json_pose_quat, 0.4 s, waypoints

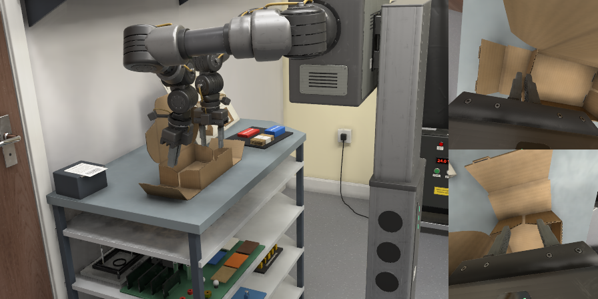R 520 -129 76, 1 1 -100, -100 0 -1, 56. L 528 117 92, 27 -1 -96, 0 -100 1, 8. Base. Camera -297 1376 628, 43 -84 -32, -90 -44 -5
{"right": {"position": [0.520, -0.129, 0.076], "rotation": [0.006, -0.708, 0.706, 0.001], "gripper": 0.056}, "left": {"position": [0.528, 0.117, 0.092], "rotation": [0.003, 0.991, -0.002, 0.135], "gripper": 0.008}, "base": [0.000, 0.000, 0.000]}

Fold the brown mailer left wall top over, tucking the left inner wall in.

{"right": {"position": [0.520, -0.130, 0.071], "rotation": [0.003, -0.708, 0.706, 0.001]}, "left": {"position": [0.543, 0.221, 0.094], "rotation": [0.032, 0.999, -0.002, 0.023], "gripper": 0.000}}
